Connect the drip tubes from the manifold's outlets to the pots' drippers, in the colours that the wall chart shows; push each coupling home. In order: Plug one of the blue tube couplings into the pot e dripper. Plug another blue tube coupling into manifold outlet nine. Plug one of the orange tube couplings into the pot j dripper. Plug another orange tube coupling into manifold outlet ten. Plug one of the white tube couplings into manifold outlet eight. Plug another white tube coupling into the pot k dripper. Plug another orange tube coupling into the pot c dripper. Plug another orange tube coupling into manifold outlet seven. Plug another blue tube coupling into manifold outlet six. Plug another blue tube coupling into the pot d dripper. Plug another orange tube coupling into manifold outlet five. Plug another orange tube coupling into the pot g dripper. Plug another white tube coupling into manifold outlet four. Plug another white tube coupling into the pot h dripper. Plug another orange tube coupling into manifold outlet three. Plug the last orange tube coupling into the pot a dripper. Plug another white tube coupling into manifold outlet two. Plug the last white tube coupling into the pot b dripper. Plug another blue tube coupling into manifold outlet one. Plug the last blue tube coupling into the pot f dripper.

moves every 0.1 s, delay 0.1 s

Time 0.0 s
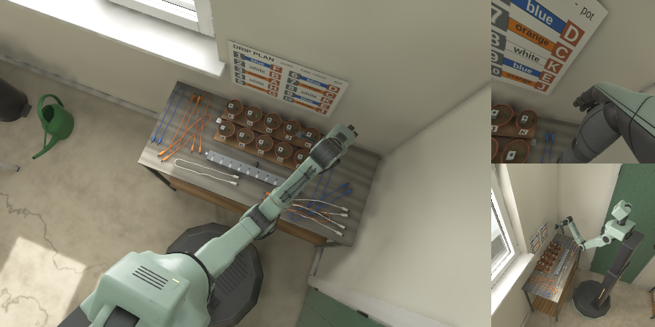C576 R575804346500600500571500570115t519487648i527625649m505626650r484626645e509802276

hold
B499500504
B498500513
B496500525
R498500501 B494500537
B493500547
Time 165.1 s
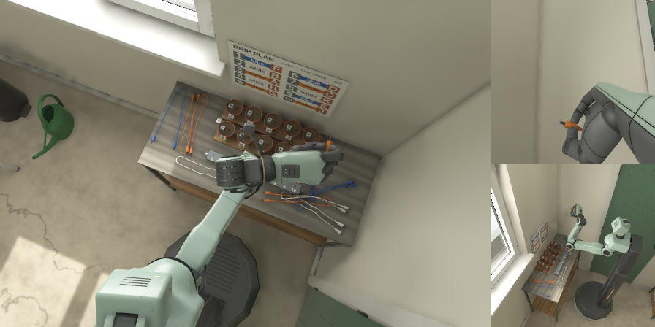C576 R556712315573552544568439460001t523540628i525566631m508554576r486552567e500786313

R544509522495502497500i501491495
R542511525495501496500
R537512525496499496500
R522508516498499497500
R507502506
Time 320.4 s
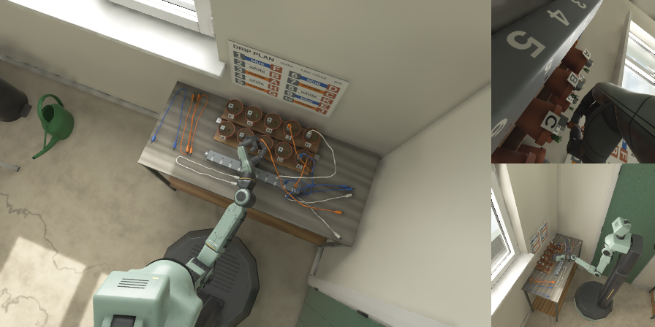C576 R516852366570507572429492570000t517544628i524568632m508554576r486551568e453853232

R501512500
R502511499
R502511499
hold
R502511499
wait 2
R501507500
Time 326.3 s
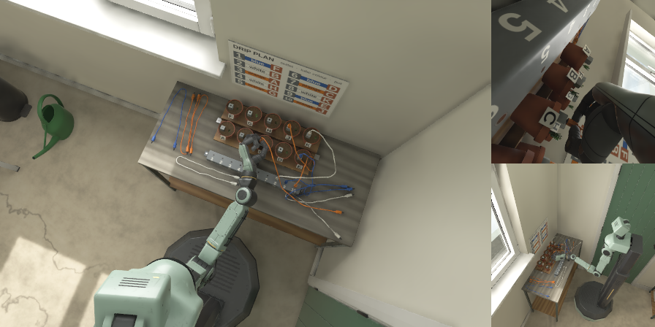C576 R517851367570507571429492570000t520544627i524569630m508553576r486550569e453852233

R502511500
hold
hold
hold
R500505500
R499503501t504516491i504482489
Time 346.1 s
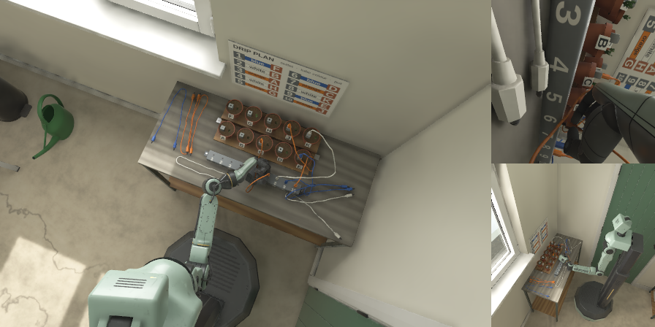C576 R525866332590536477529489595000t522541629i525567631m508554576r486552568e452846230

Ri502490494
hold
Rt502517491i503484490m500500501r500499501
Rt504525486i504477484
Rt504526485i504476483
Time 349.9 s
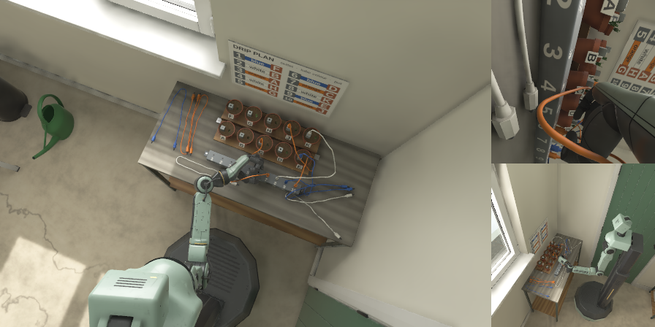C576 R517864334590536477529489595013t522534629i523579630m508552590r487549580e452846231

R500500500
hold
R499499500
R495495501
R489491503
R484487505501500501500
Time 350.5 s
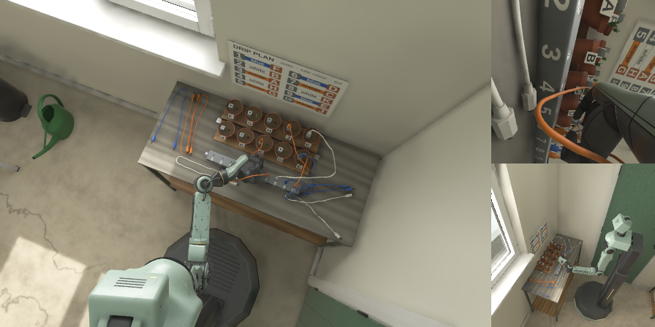C576 R516863334590536477529489595013t522534629i523579630m508552590r487549580e452846231

R482483507501501503500
R485482509502501507500
R489482511504502511500
R493484511505503513500
R496485511506503515500
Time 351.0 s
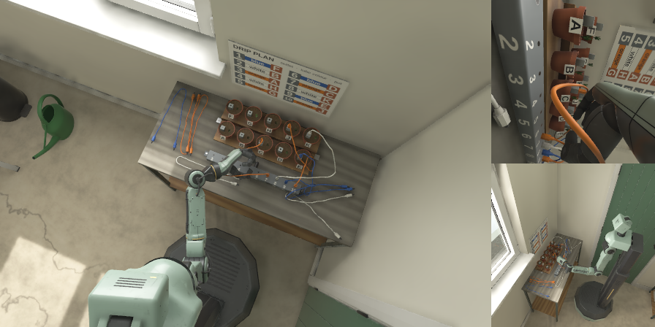C576 R508855338586546477531488594013t522534629i523579630m508552590r487549580e452845237

R498485511507503516500
R499485511506503517500
R499485511506503517500
R499485511506503516500
R498485510506502516500
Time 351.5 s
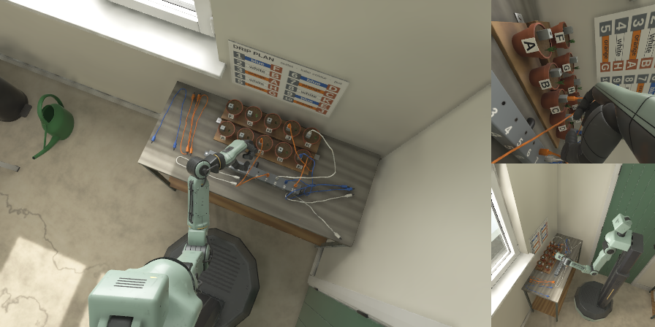C576 R505848344566572480540488591013t522534629i523579630m508552590r487549580e453844249

R498485509506502517500
R499485508506502517500
R500486508506502516500
R499486509506502516500
R499486508506502517500
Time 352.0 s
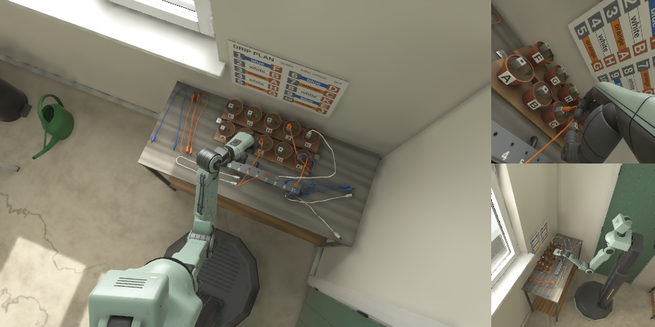C576 R503841349540591487547492588013t522534629i523579630m508552590r487549580e457841261

R499486507506502517500
R499487506505502516500
R500488506505501514500
R500490505504501512500
R499493503503501509500
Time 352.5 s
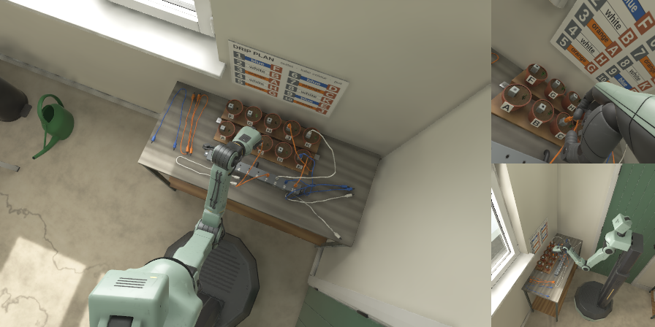C576 R501834354511599497551497586013t522534629i523579630m508552590r487549580e464837269

R499495502502501507500
R500497501
hold
hold
hold
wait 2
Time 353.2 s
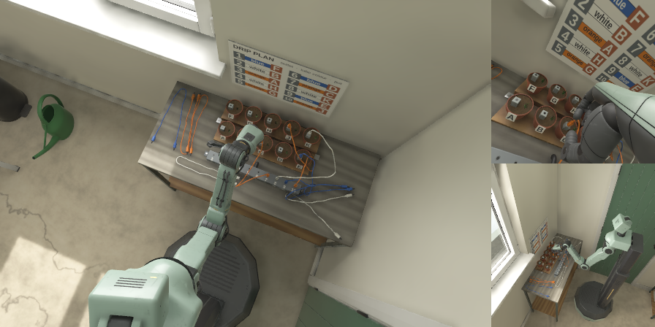C576 R501831355500600500552500585013t522534629i523579630m508552590r487549580e467836271

R500501500
hold
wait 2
R498501499501496499500
R495503498501493498500
R493505497501490497500
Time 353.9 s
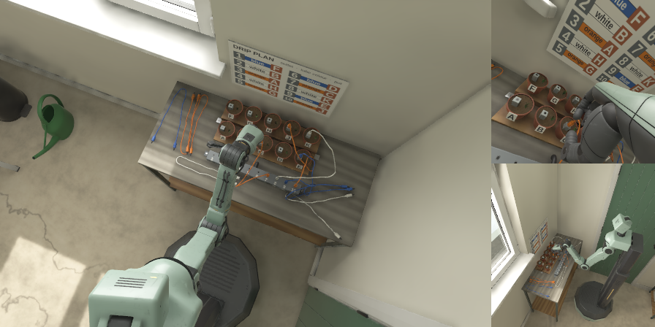C576 R500832355501600500550499586013t522534629i523579630m508552590r487549580e467836270

R492506497501487497500
R491507495501486496500
R490507495502485495500
R488508494502483495500
R488508494502483496500
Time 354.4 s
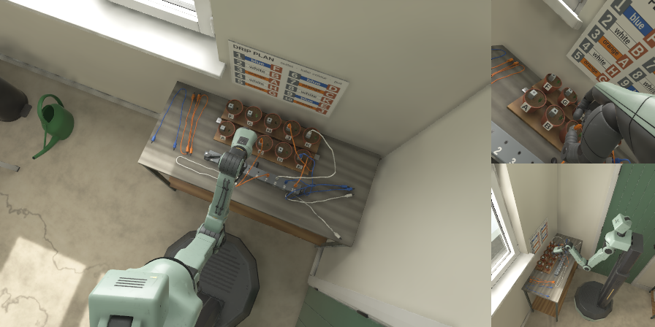C576 R496835353508600503528494596013t522534629i523579630m508552590r487549580e465839263

R489508494502484496500
R489508494502484496500
R489508494502484495500
R488509494502484495500
R488509494502483495500
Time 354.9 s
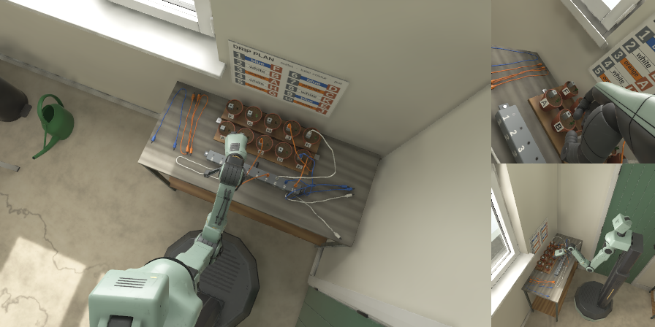C576 R490840350515598511495490599013t522534629i523579630m508552590r487549580e462842254

R488509493502483495500
R488509493503484496500
R488509493503484496500
R488510493503484495500
R488510493503484495500
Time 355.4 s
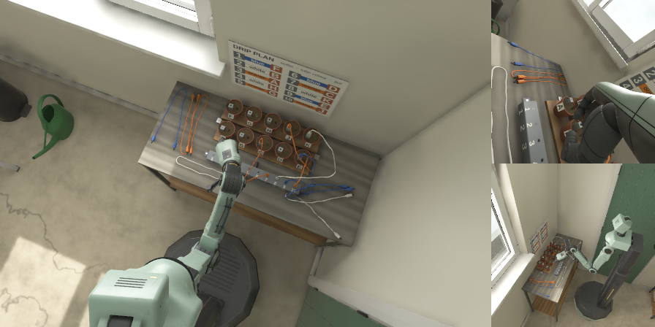C576 R483845347520596521463487592013t522534629i523579630m508552590r487549580e459844246

R488510493503484495500
R488510493503484495500
R488510492503484495500
R487510492503484495500
R487511493503484495500
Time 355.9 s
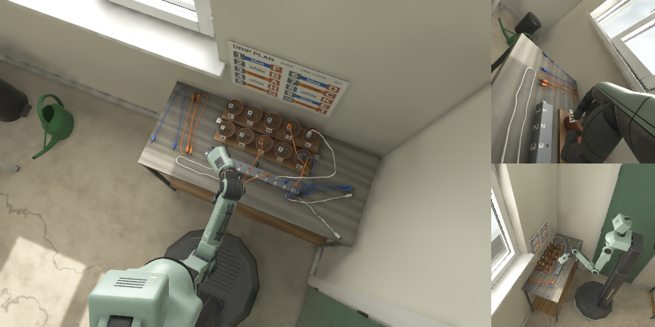C576 R476850343521592534435487575013t522534629i523579630m508552590r487549580e456845239

R488511493503484495500
R488511492503484496500
R488511492503484496500
R490512492503485496500
R492514493503487496500
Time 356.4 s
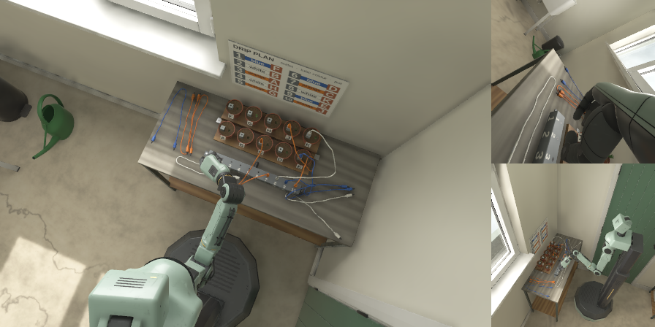C576 R469856339517587547413491548013t522534629i523579630m508552590r487549580e453846233

R497519494502491497500
R502523495501495499500
R506526496
R508526496500499500500
R507523497
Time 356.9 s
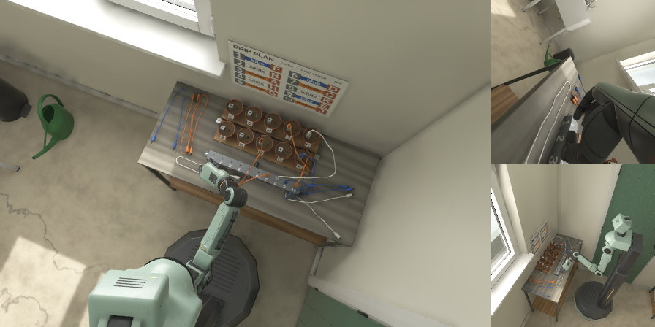C576 R468867337514585551407493537013t522534629i523579630m508552590r487549580e451846229

R506518497
R510510494
R513504491
R508500494
hold
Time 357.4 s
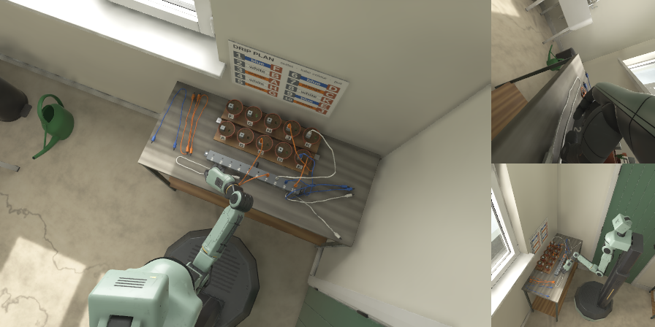C576 R474875334514585552407493537013t522534629i523579630m508552590r487549580e450846228

R500500500
hold
R502500499
R509500491
R515500483
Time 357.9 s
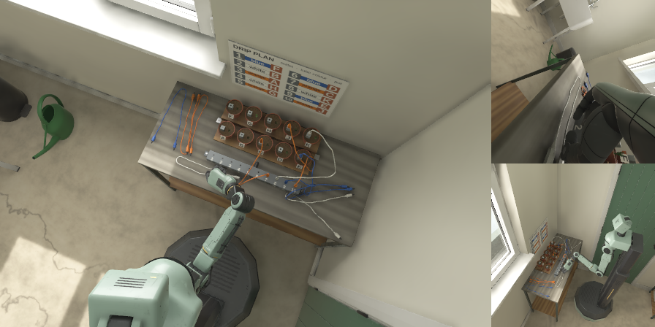C576 R474875333514585551407493537013t522534629i523579630m508552590r487549580e450846228

R517501479
R518501478
R519501479
R521502481
R522502483
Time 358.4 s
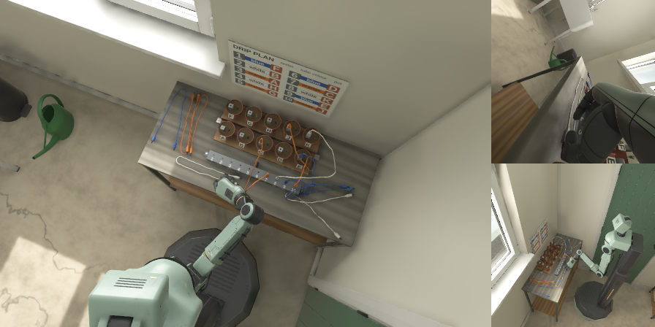C576 R484875322514584552407492537013t522534629i523579630m508552590r487549580e447845226

R523502484
R524502484
R524502485499501499500
R525502489499502499500
R526502492499503499500
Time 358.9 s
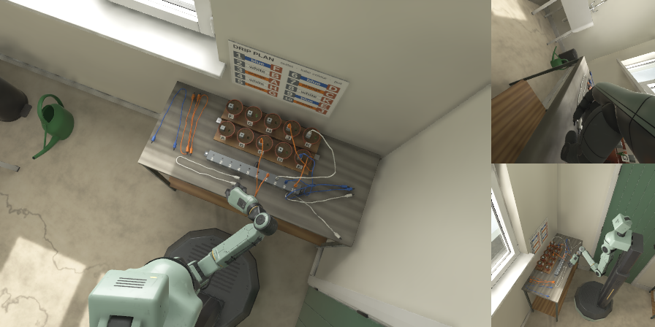C576 R498876313514584552407493537013t522534629i523579630m508552590r487549580e450846230

R528501495499503500500
R528501496500504500500
R528501497500504499500
R527501499499503499500
R528501502499503500500
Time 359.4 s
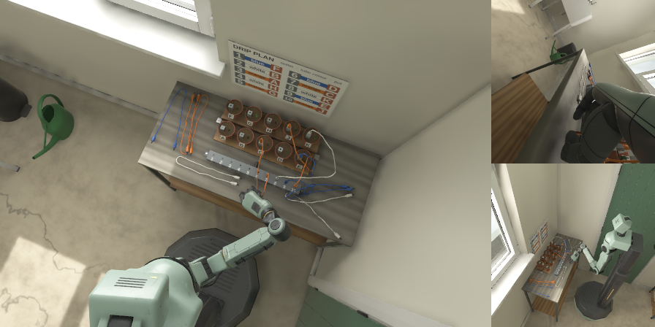C576 R512877310517584551410493542013t522534629i523579630m508552590r487549580e457845233

R527501504500503500500
R521500504
R514499502500501499500
R503495502
R492490502
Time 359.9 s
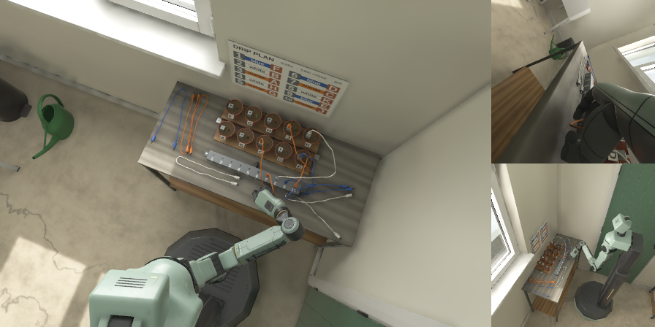C576 R524877312519584550411493546013t522534629i523579630m508552590r487549580e466844237

R485485502
R481481502
R479479503
R478477505
R478472508500500501500
